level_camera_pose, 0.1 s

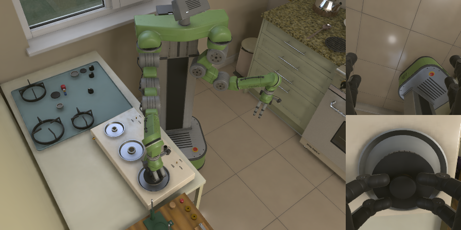R -51 1322 783, 0 100 0, 56 0 -83, 33, tips 18 -24 130, 18 24 131, -18 24 130, -18 -25 131. L 630 1485 1377, 0 100 1, -61 1 -79, 126, tips 18 74 147, 18 -74 147, -18 -74 147, -18 74 147. Base. Camera 2235, 2 75 66, 100 -3 0
R487831446500600500556500417033t500500500i500500500m500500500r500500500 L657871594500600501439501421126t500500500i500500500m500500500r500500500 B500500500

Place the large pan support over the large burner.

R487824446500600500556500417033t500499500 L657871594500600500439501421126
